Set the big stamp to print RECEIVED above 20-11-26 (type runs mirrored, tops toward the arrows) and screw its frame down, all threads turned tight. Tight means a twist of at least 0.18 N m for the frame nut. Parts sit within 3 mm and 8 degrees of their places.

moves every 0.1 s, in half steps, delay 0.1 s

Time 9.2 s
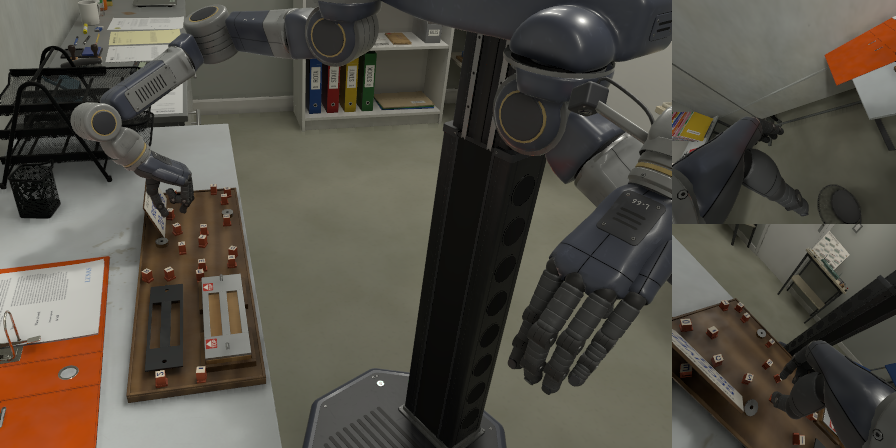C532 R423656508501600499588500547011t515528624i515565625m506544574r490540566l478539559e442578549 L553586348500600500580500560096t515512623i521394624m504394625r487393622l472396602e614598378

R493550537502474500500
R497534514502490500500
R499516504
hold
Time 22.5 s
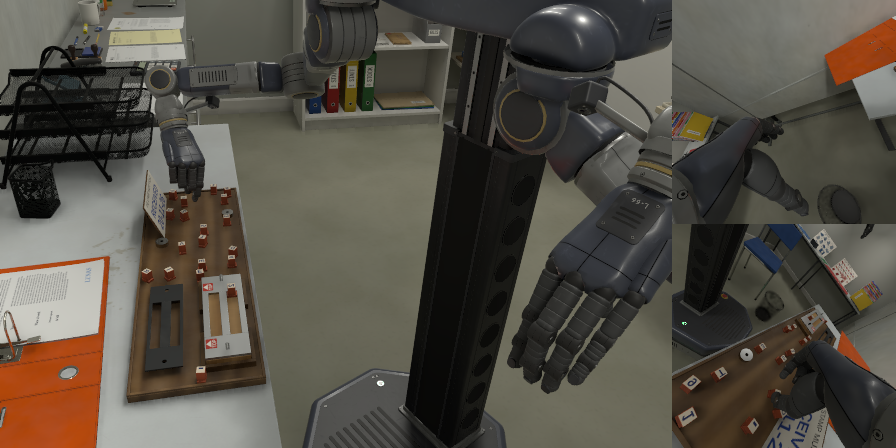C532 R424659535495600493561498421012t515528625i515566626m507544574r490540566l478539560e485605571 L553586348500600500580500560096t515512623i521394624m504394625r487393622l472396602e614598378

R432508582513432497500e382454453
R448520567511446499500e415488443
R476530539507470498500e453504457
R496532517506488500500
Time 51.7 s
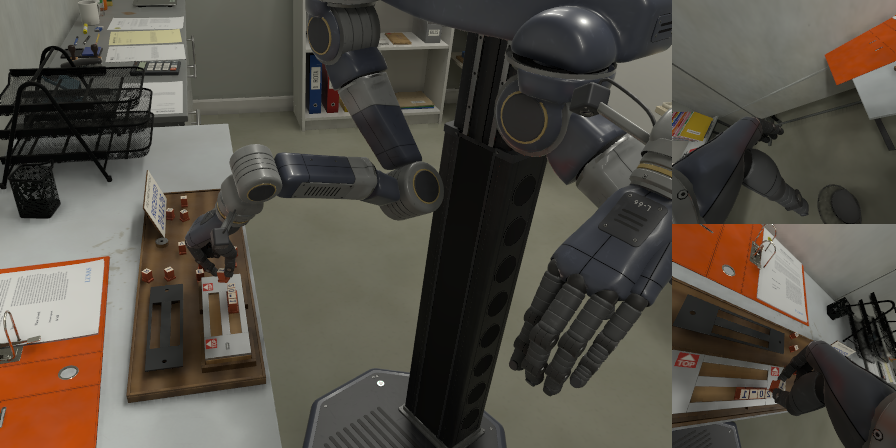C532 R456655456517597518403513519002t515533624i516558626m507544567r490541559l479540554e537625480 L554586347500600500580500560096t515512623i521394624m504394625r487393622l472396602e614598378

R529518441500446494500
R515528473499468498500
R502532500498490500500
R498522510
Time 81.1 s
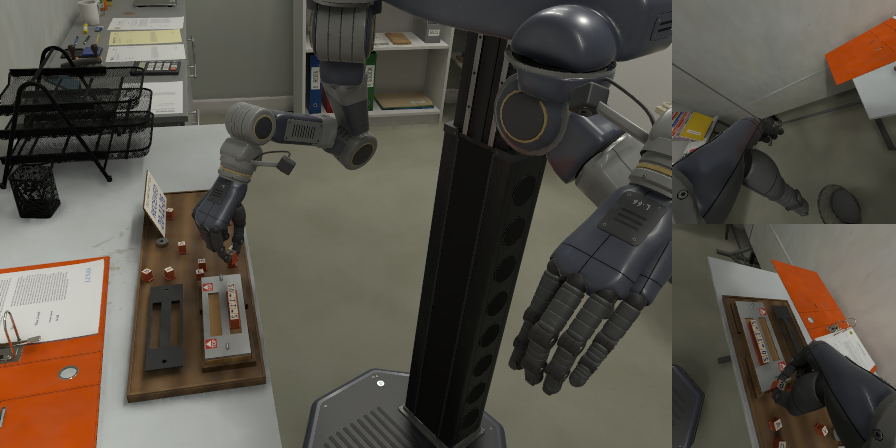C532 R458655468510599508438512423003t515533624i516557626m507544566r490541559l479541553e512632544 L554586348500600500580500560096t515512623i521394624m504394625r487393622l472396602e614598378

R521500379503554497500
R520500381501552496500
R518506397500546498500
R515516419500536498500
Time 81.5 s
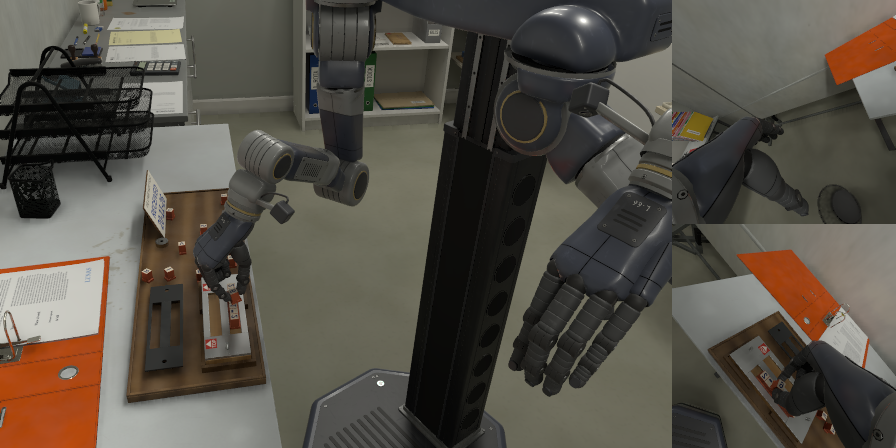C532 R462656441516599505413516453003t516533624i516557626m507544566r490542559l479541553e508639515 L554586347500600500580500560096t515512623i521394624m504394625r487393622l472396602e614598378

R508528461500520498500
R501532496
R498522510
hold
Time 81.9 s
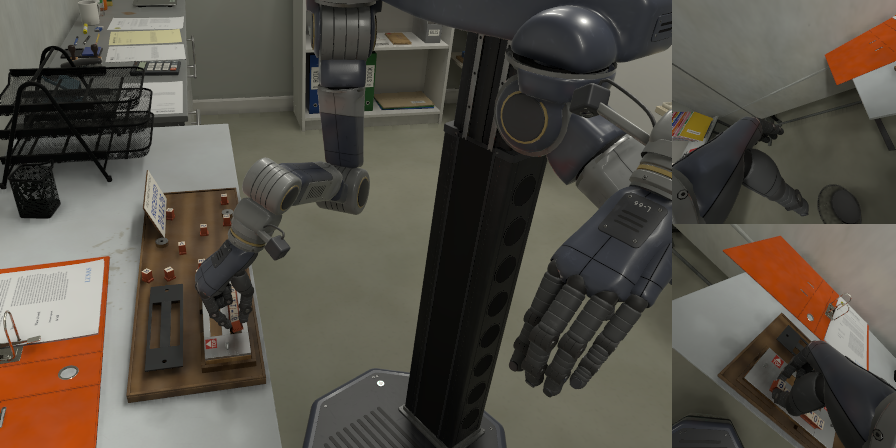C532 R464662434517598504408518465003t516533624i516557626m507544566r490542559l479541553e508639506 L554586347500600500580500560096t515512623i521394624m504394625r487393622l472396602e614598378

hold
hold
R499502504501510504500
R498504508503518505500
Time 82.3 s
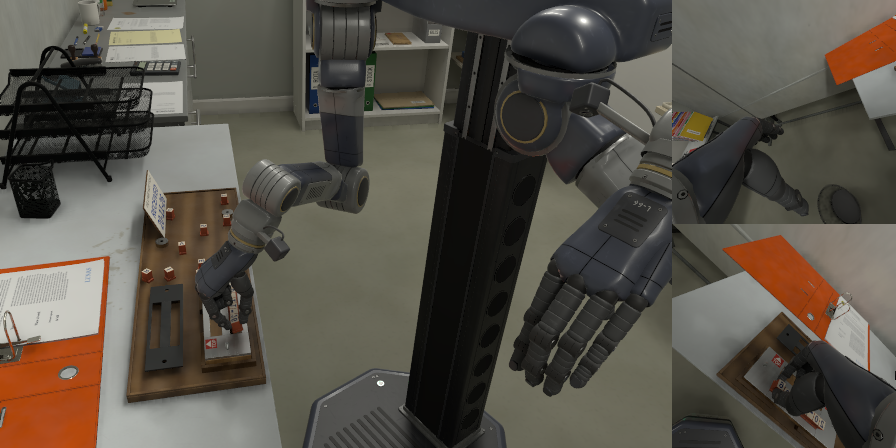C532 R464662434517599504408517466003t516533624i516557626m507544566r490542559l479541553e508639507 L554586347500600500580500560096t515512623i521394624m504394625r487393622l472396602e614598378

R498504508501512502500
R499504504
R497504503
R498502501
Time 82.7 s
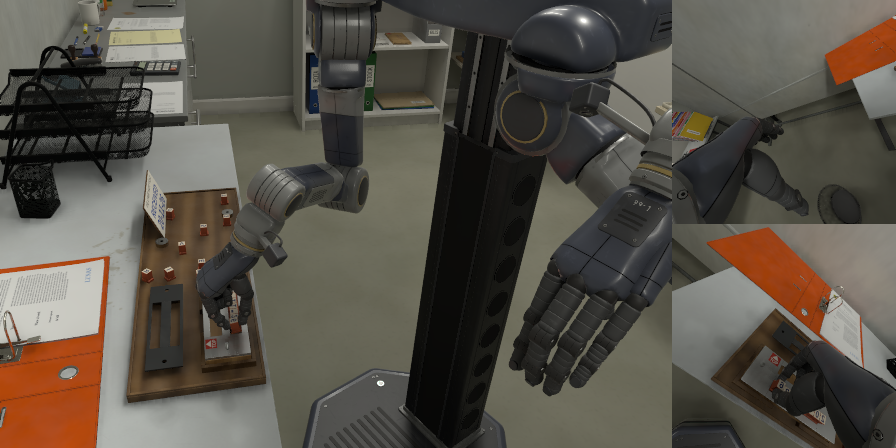C532 R463663435515599504405516473003t516533624i516557626m507544566r490542559l479541553e508639508 L554586347500600500580500560096t515512623i521394624m504394625r487393622l472396602e614598378

R498504501500500502500
R500504502500500506500
R505506503497500518500
R510506502493500527500t503508499i500495499
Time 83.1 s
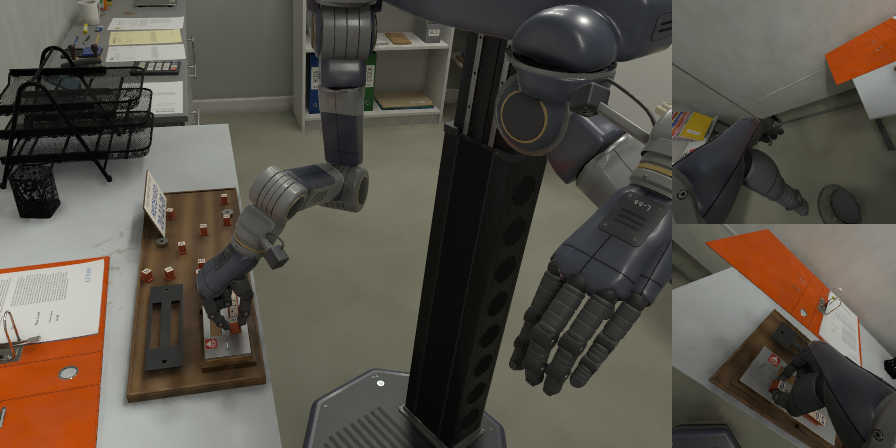C532 R463664435511599504404512473003t515532624i516556625m507544566r490542559l479541553e508639508 L554586347500600500580500560096t515512623i521394624m504394625r487393622l472396602e614598378

R507506504495500519500
R503504503498500508500
hold
R502502500
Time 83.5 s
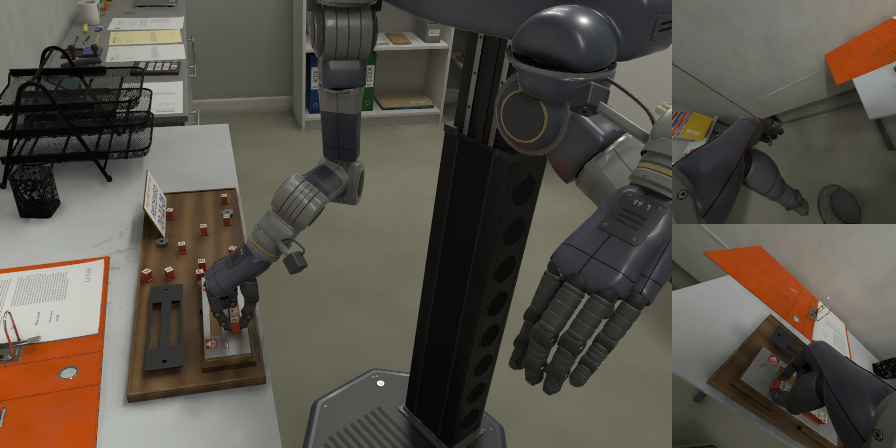C532 R463664435500600501404500473003t517532625i516557626m507544566r490542559l479541553e507639515 L554586348500600500580500560096t515512623i521394624m504394625r487393622l472396602e614598378

hold
R500496500505500497500
R500492498510498494500
R497494495523498489500t500507498
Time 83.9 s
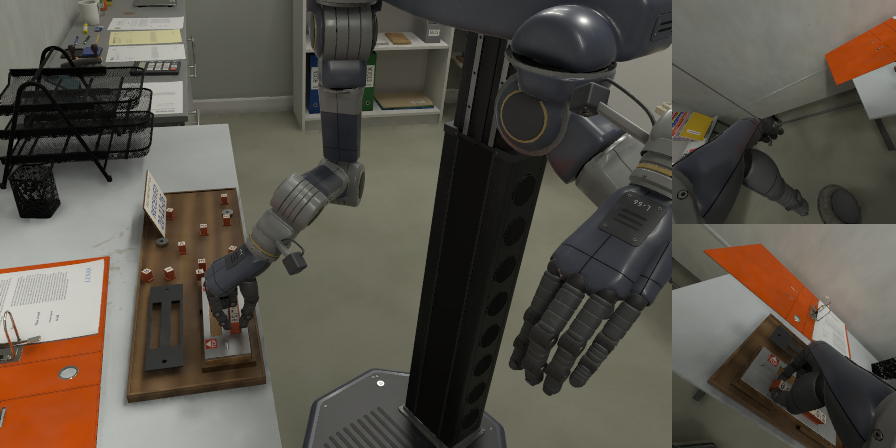C532 R463664435501600503404502473003t517533625i516557626m507544566r490542559l479541553e507639513 L554586348500600500580500560096t515512623i521394624m504394625r487393622l472396602e614598378

R496498493535498486500e519494410
R498498491532498488500
R501500496523500491500
R498498501511500497500
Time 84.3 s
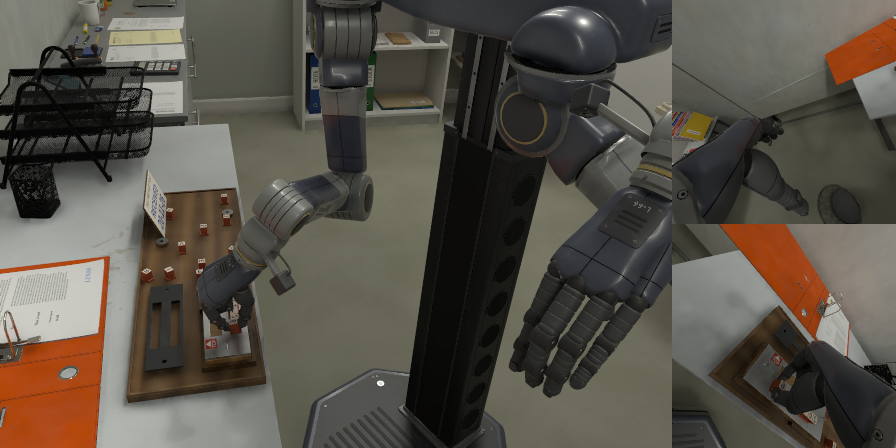C532 R463663434510596525405516473002t517533625i516557626m507544566r490542559l479541553e510638498 L554586347500600500580500560096t515512623i521394624m504394625r487393622l472396602e614598378

R500498502504500499500
hold
hold
R501498504491496502500
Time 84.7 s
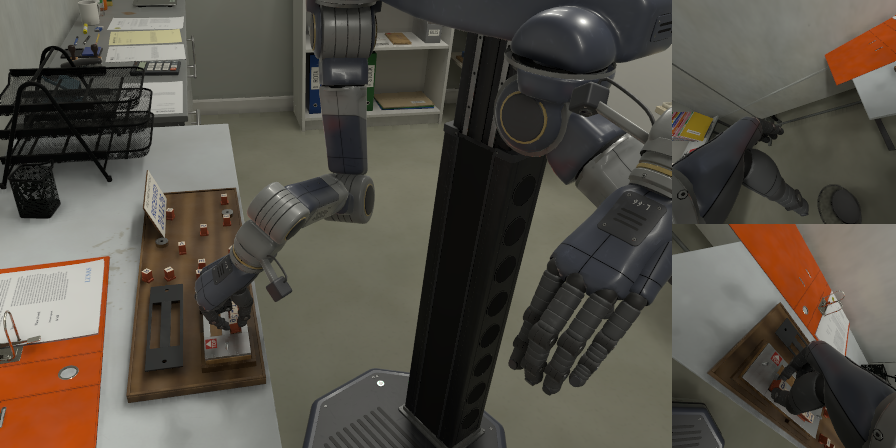C532 R463663434511595529405519474002t517533625i516557626m507544566r490542559l479541553e510637494 L554586348500600500580500560096t515512623i521394624m504394625r487393622l472396602e614598378

R502498509485494502500
R502500509489496501500
R501502504
R498504501t499507498i501493498
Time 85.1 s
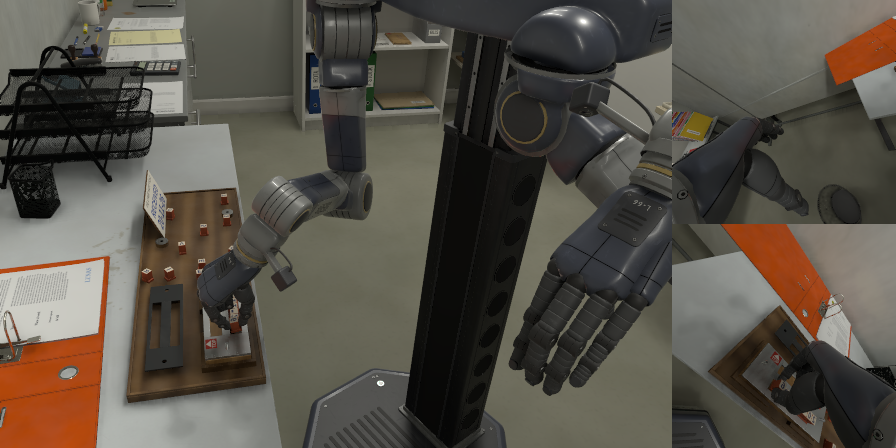C532 R463663435509597522406516470002t517533625i516557626m507544566r490542559l479541553e509639499 L554586348500600500580500560096t515512623i521394624m504394625r487393622l472396602e614598378

R496504501
R498502501498500501500
R501502502497500505500
R507504504496500517500
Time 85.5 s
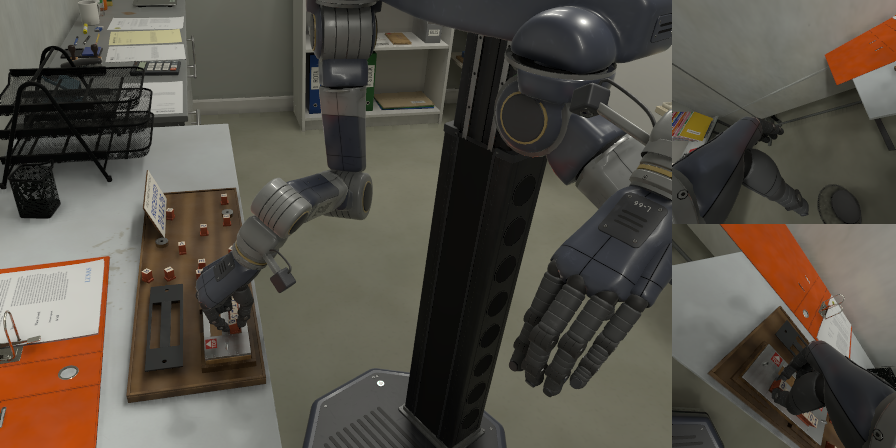C532 R463664434508597521406514470003t516533625i516557626m507544566r490542559l479541553e509639500 L554586347500600500580500560096t515512623i521394624m504394625r487393622l472396602e614598378

R509504504495500528500
R507502504495500519500
hold
hold
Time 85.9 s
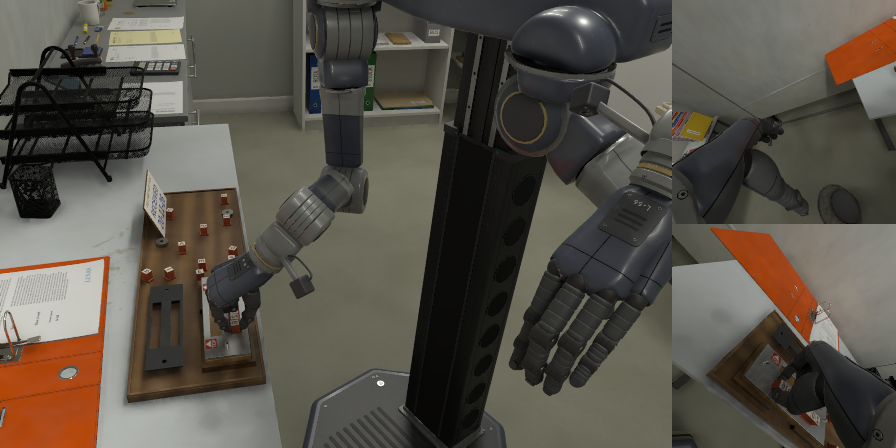C532 R464665435494598518405500470002t516533625i516557626m507544566r490542559l479541553e509639506 L554586348500600500580500560096t515512623i521394624m504394625r487393622l472396602e614598378

Rt500505498i501495498
Rt500502500i500498500
Rt500499500i500501500
Rt500498500i500502500
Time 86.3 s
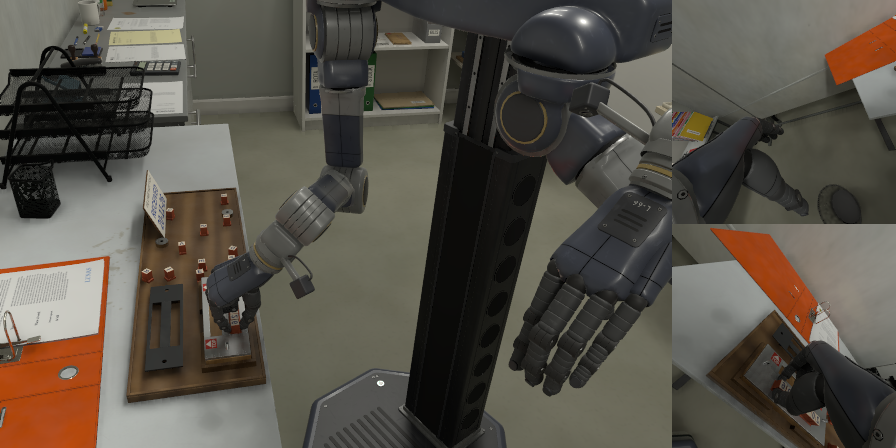C532 R464665434495598518405500470003t516532625i516558627m507544566r490542559l479541553e508639506 L554586347500600500580500560096t515512623i521394624m504394625r487393622l472396602e614598378

Rt500497500i500504500
Rt500496500i499505500
Rt500495500i499508499m500499503r500499503l500499502
Rt500499500i499508499m500498504r500498503l500500503
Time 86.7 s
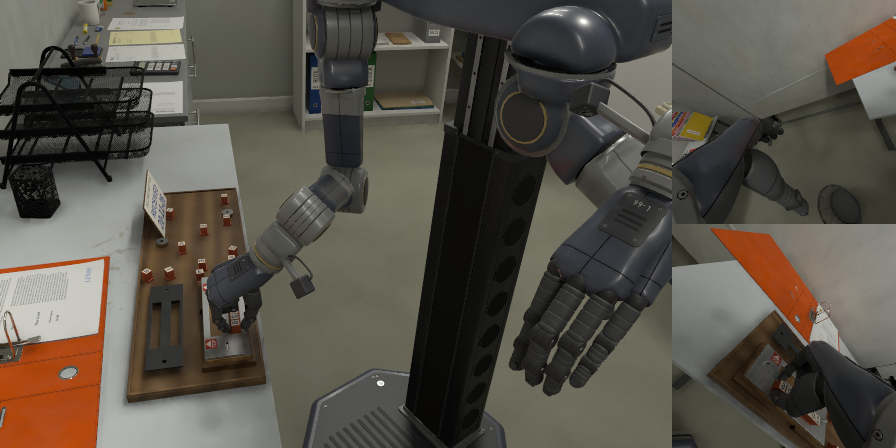C532 R464665434495598518405500470008t516529625i515561626m507544566r490542559l479541553e509639506 L554586347500600500580500560096t515512623i521394624m504394625r487393622l472396602e614598378

Ri500505499m500498504r500498504l500498505
Rt500502500i499500500m500499503r500499503
R500496502i500498500l501499503
R500486502m500500502r500500502
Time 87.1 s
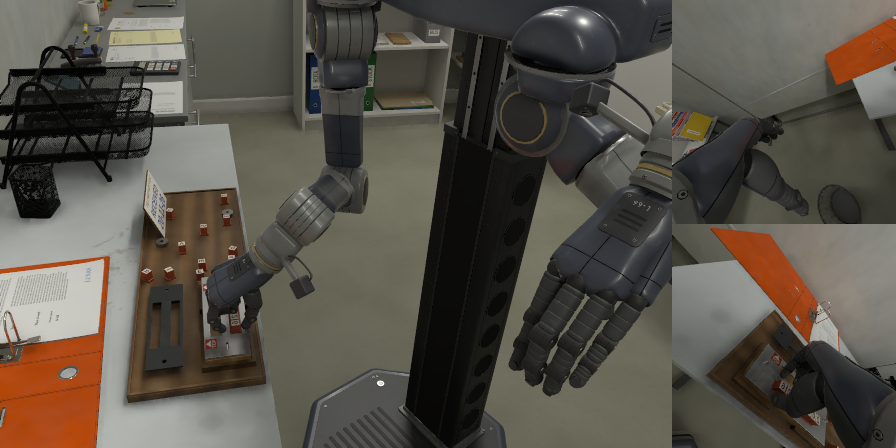C532 R464665434495598518405501470011t516528625i515567625m507542571r490539564l478539558e509639506 L554586347500600500580500560096t515512623i521394624m504394625r487393622l472396602e614598378

R500472502i500498500
R501458502m499501502r500501501
R501450502r500501501
R500454502
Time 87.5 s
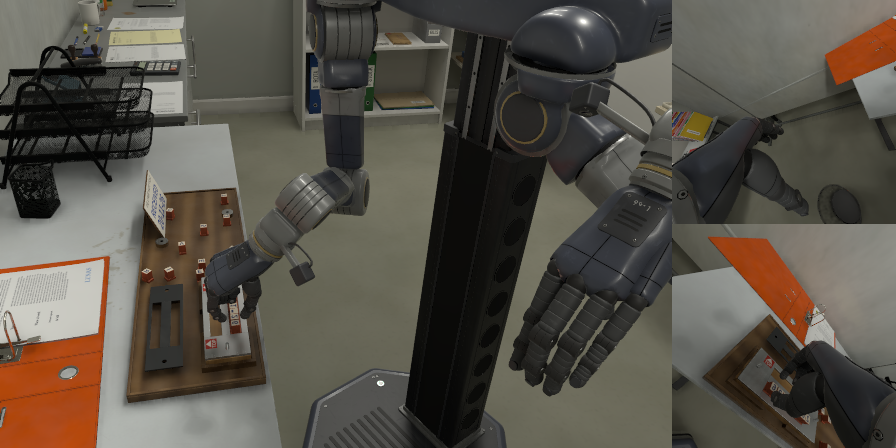C532 R464658434495598518405500470009t516529625i515565625m506542573r490540565l479539559e509639504 L554586347500600500580500560096t515512623i521394624m504394625r487393622l472396602e614598378

R500466502m500501501
R501482502m500501501
hold
Rm500501501
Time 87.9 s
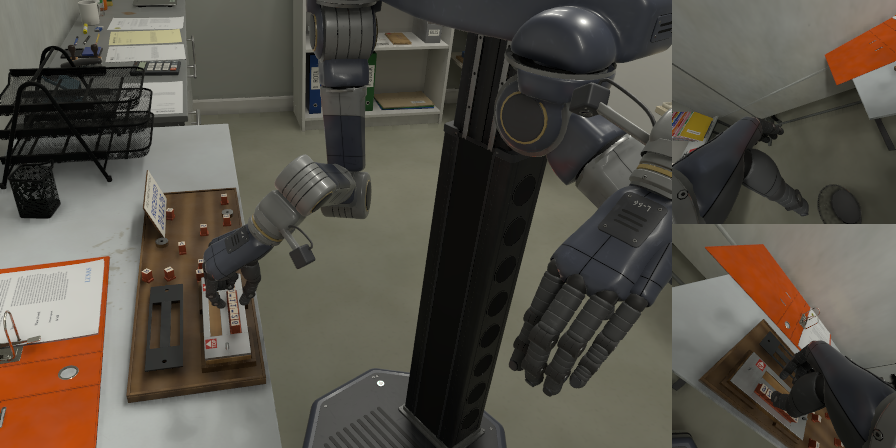C532 R464652434495598518405500470010t516529625i515565625m506543574r490540566l479539559e510639500 L554586347500600500580500560096t515512623i521394624m504394625r487393622l472396602e614598378

hold
hold
hold
R499498504
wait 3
B498497500
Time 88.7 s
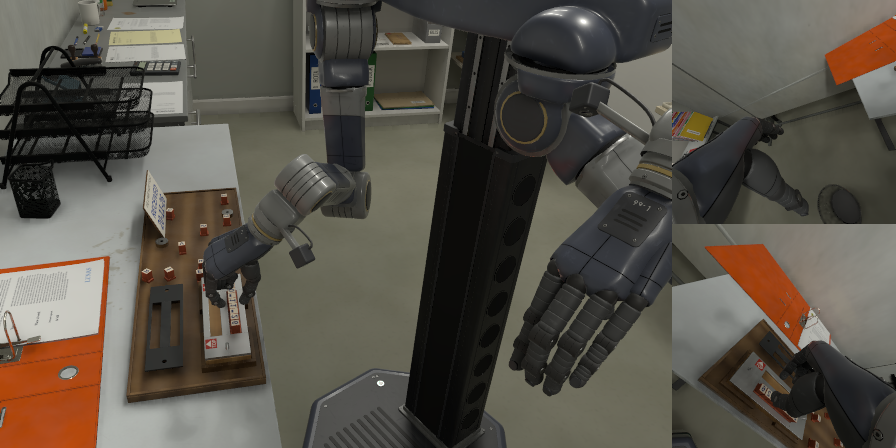C532 R464652435495598518405500470010t516529625i515565625m506543574r490540566l479539559e510639500 L554586347500600500580500560096t515512623i521394624m504394625r487393622l472396602e614598378

B494488500
B488475500
B482463501
B477454501
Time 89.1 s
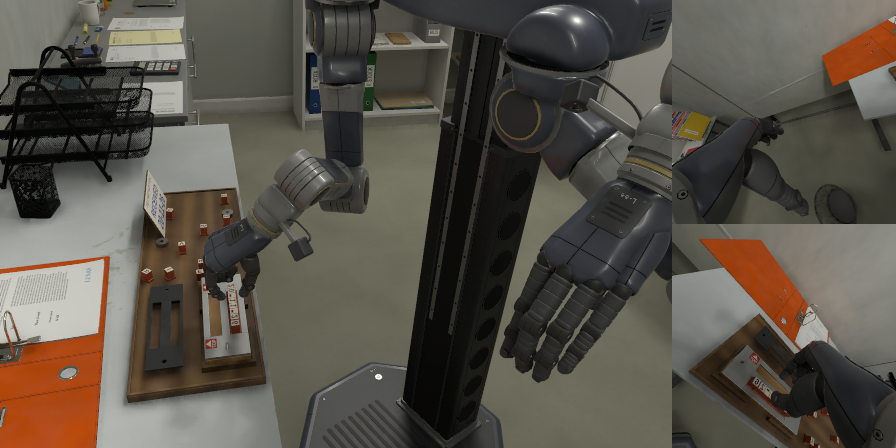C532 R462652442495598519405501470010t516529625i515565625m506543574r490540566l479539559e508639506 L552586354500600501580499561096t515512623i521394624m504394625r487393622l472396602e613598384

B474449501
B474448501
B476451501
B479457500
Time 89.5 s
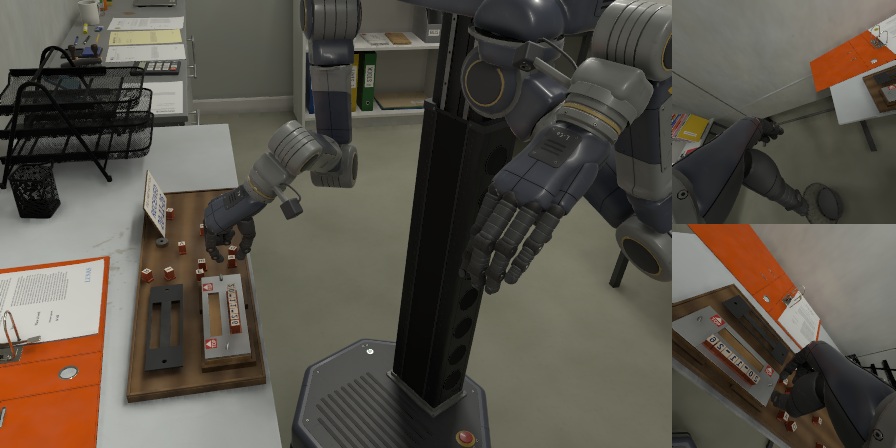C532 R458652468495598518405500470010t516529625i515565625m506543574r490540566l479539559e504639530 L548585381500600500579500561096t515512623i521394624m504394625r487393622l472396602e609598408

B484466500
B490478500
hold
hold
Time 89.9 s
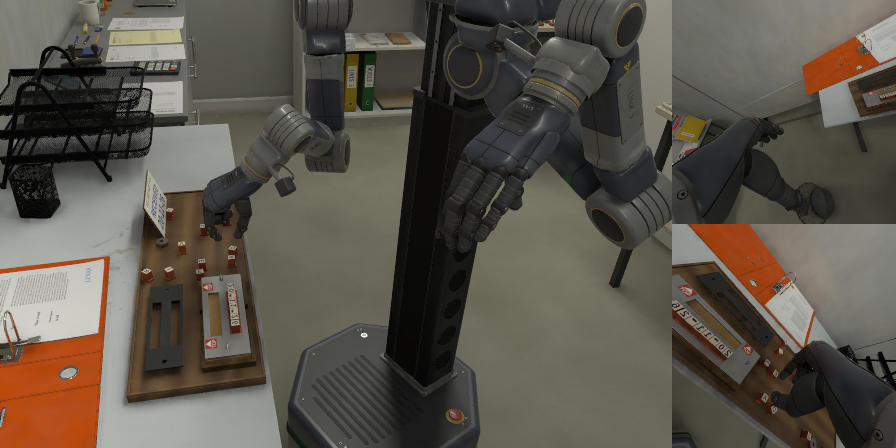C532 R454652482495598518405500470010t516529625i515565625m506543574r490540566l479539559e500639546 L545585396500600500579500561096t515512623i521394624m504394625r487393622l472396602e605598425

hold
hold
hold
hold
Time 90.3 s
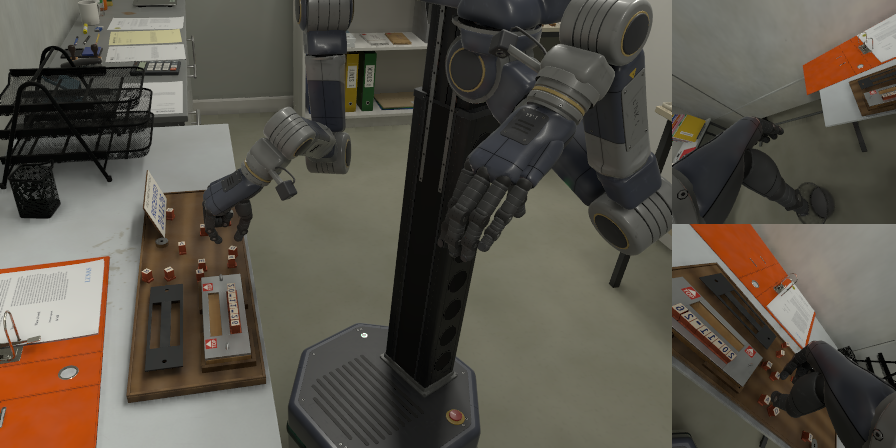C532 R455652480495598519405500470010t516529625i515565625m506543574r490540566l479539559e500639546 L545586393500600501579500561096t515512623i521394624m504394625r487393622l472396602e605598424

hold
hold
hold
R494500500498488499500t499499500i500501500
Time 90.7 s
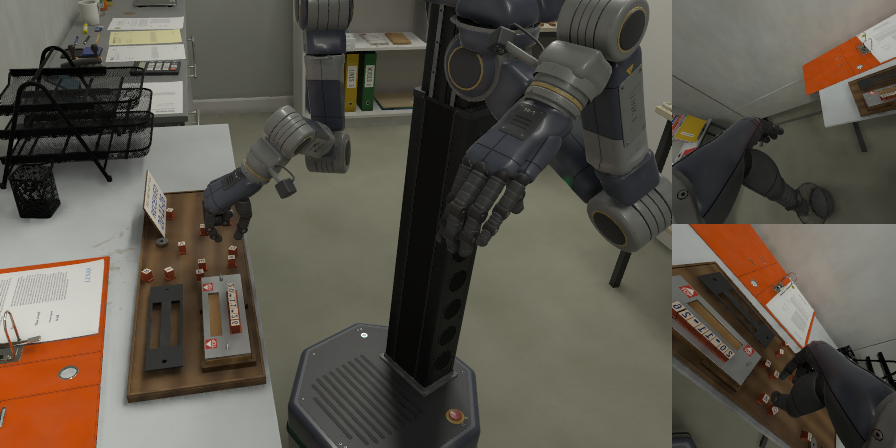C532 R455652481495598518405500470010t516529625i515565625m506543574r490540566l479539559e500639546 L545586394500600500579500561096t515512623i521394624m504394625r487393622l472396602e605598425

R485502502498474499500
R473504501496454499500
R463506499495434497500
R457508497495424495500
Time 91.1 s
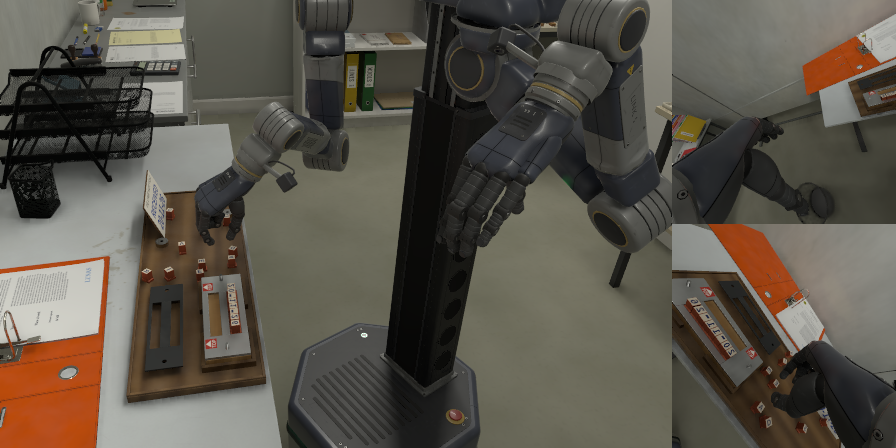C532 R450653480491599515416501445011t515528625i515565625m506544574r490540566l479539559e499639550 L545586394500600500579500561096t515512623i521394624m504394625r487393622l472396602e605598425

R455508497493420494500
R453506496493418494500
R451506498495416495500
R450506495495416495500
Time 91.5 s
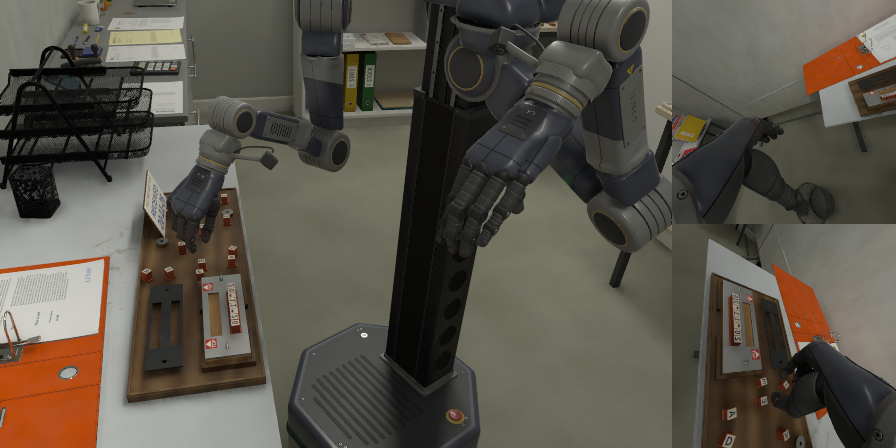C532 R440655478490599506463502407012t515528625i515565625m506544574r490540566l479539559e498639552 L545586394500600500579500561096t515512623i521394624m504394625r487393622l472396602e605598425

R450508495498416493500
R452508494498416493500
R452506494500416494500e418458410
R450506495502416494500
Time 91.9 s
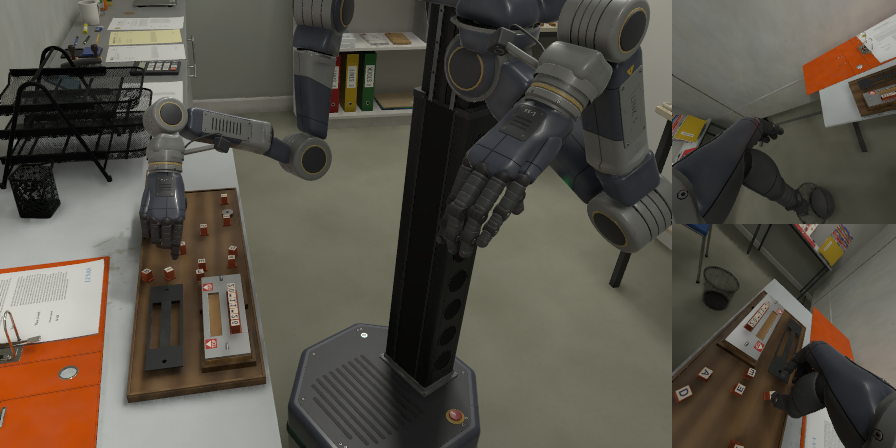C532 R430657476494600499525501403012t515528625i515565625m506544574r490540566l479539559e488635533 L545586394500600500579500561096t515512623i521394624m504394625r487393622l472396602e605598425

R452506494502418494500
R454512494503422497500
R459522498503430497500
R473532501502452499500
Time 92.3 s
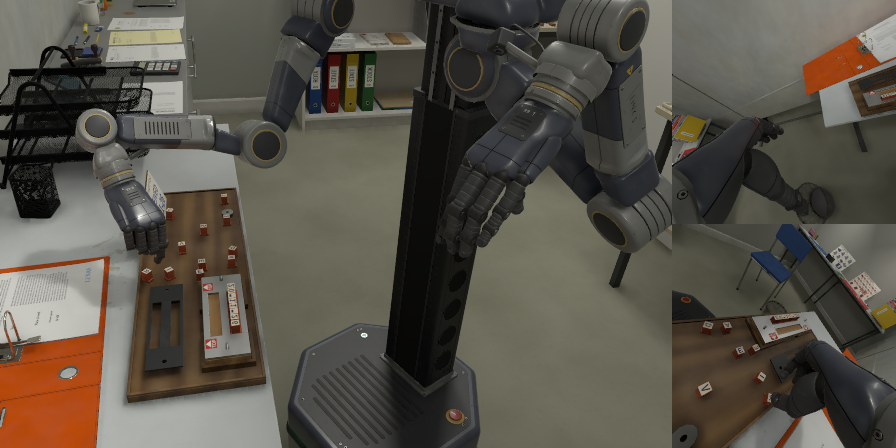C532 R419659474499600499576500435012t515528625i515565625m506544574r490540566l479539559e466623521 L545586394500600500579500561096t515512623i521394624m504394625r487393622l472396602e605598425

R489536501502478501500
R499522502500492500500
R501506502
hold
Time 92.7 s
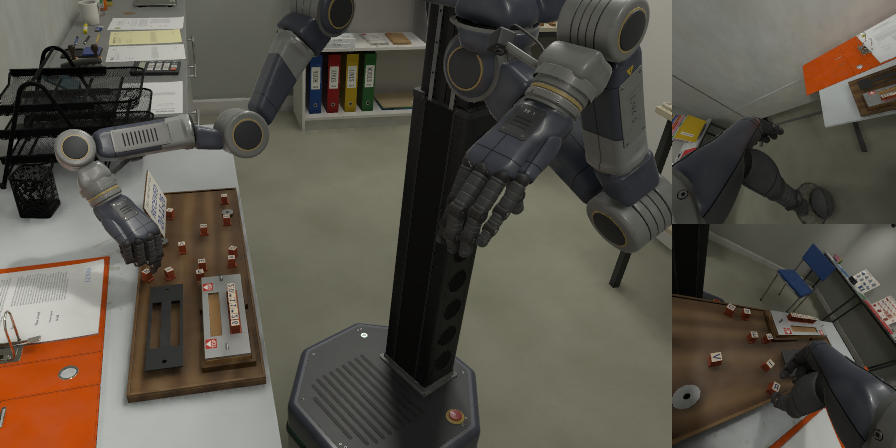C532 R417665474500600500586500449012t515528625i515565625m506544574r490540566l479539559e458617520 L545586394500600500579500561096t515512623i521394624m504394625r487393622l472396602e605598425

hold
R500516500
R499530502t500506499i500496500
R501520504t500507499i500495500
Ri500495500
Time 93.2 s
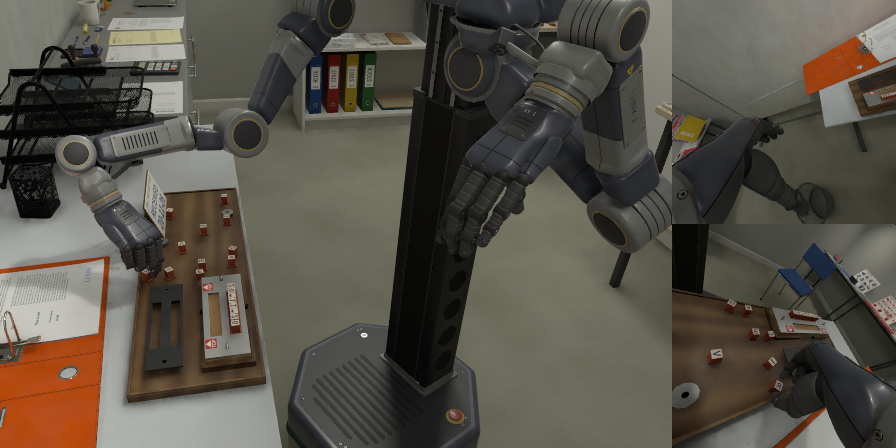C532 R416668474500600500586500449011t515529625i515565626m506544574r490540566l479539559e457617520 L545586394500600500579500561096t515512623i521394624m504394625r487393622l472396602e605598425

Rt500504500i500494500
R501500502t500503500i501494500
Rt500501500i500497499
Rt501505498i501495498m500500497r500500498l500500498
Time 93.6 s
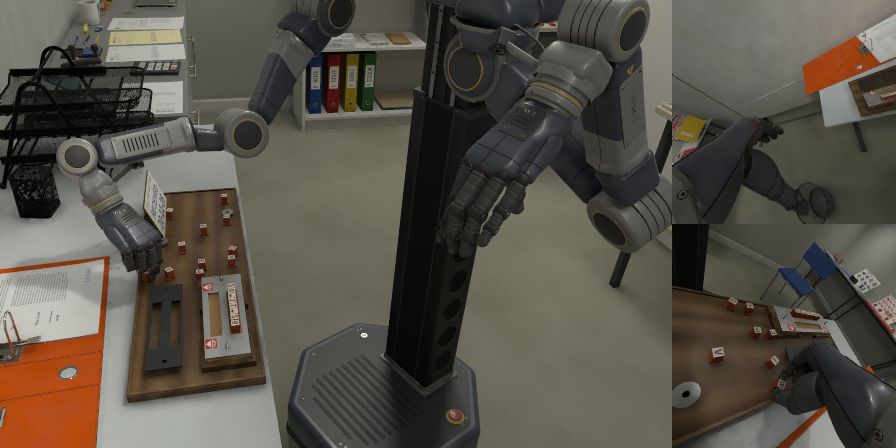C532 R417669474500600500586500449003t515534625i515559626m506544574r490540566l479539559e458617520 L545586394500600500579500561096t515512623i521394624m504394625r487393622l472396602e605598425

Rr500500497
R499496502t501508498i501493498m500500497l500500497
R499480502m500500497r500500497
R502462501500504500500m500500497r500500497l501500498
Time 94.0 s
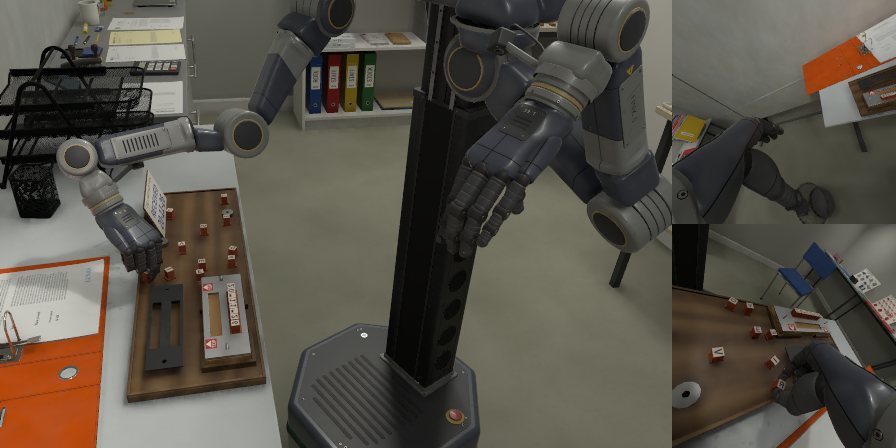C532 R417669474500600500586500449002t515534624i516559625m506544572r490540563l479539557e457617520 L545586394500600500579500561096t515512623i521394624m504394625r487393622l472396602e605598425

R511450497501518502500t500506498m500500497l501501498
R521448491501536502500
R531466485501558502500m500500497r500501498l500501498e563534496
R538488481503574503500
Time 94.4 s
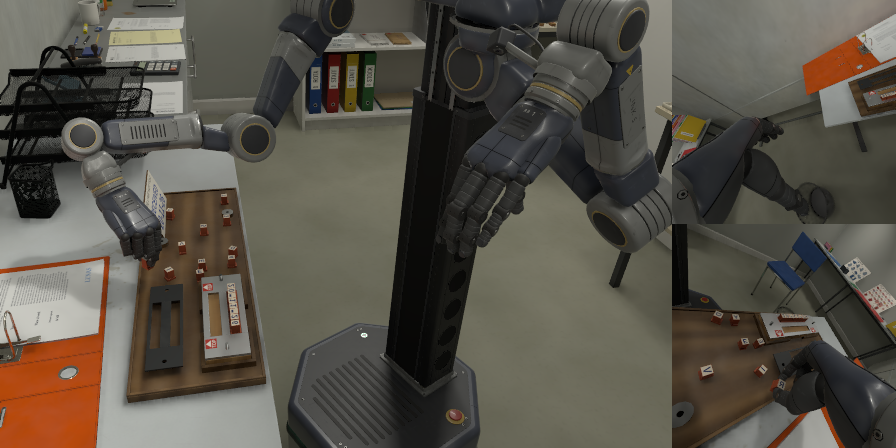C532 R419659473499600501578501437002t515534624i516559626m506544569r490540561l479540555e462620520 L545586394500600500579500561096t515512623i521394624m504394625r487393622l472396602e605598425

R542500480506580502500
R543500478506582502500
R541498478506582502500
R539498479506582502500
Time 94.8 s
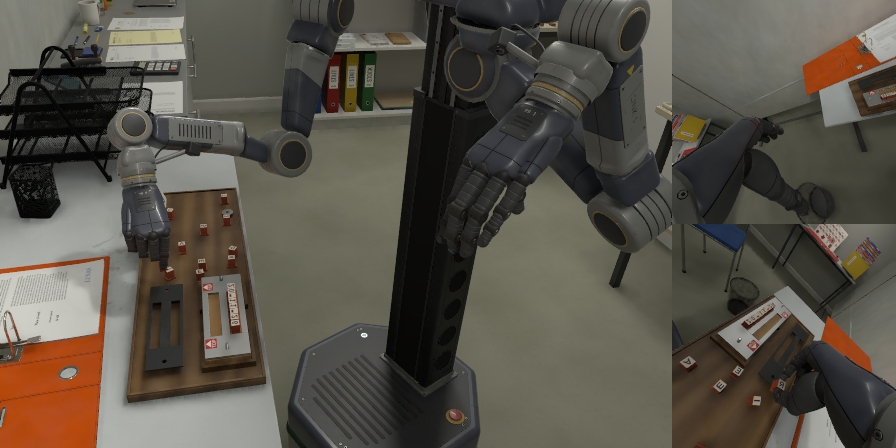C532 R427658468498600505529506405002t515534624i516558626m506544566r490541559l479541553e480629523 L545586394500600500579500561096t515512623i521394624m504394625r487393622l472396602e605598425

R539498479504582499500
R541498478504582499500
R541498478505582497500e544506514
R540498480505582497500e539500500
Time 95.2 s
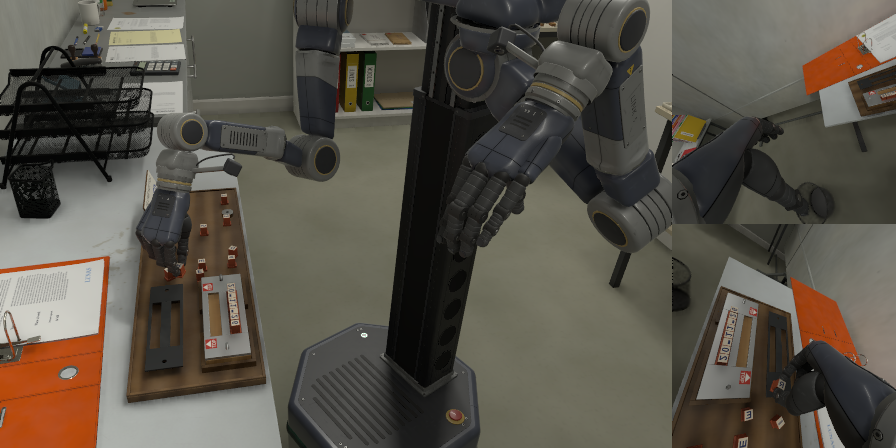C532 R436658463503599510468510406002t515534624i516558626m506544566r490541559l479541553e493634530 L545586394500600500579500561096t515512623i521394624m504394625r487393622l472396602e605598425

R539498479505582495500t502507499r500501500
R539498479503582495500
R538502483503580497500
R532508488503572497500
